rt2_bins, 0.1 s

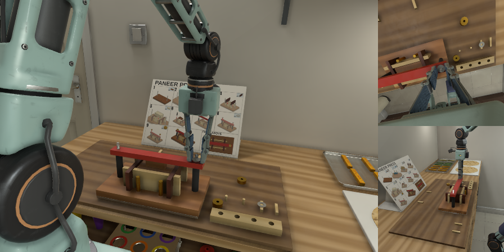R 431 -128 159, 0 0 -100, 0 -100 0, 24. Base. Camera -159 -254 466, 91 23 -35, 26 -97 3

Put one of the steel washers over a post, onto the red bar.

0 128 128 128 128 128 128 186 128 128 128
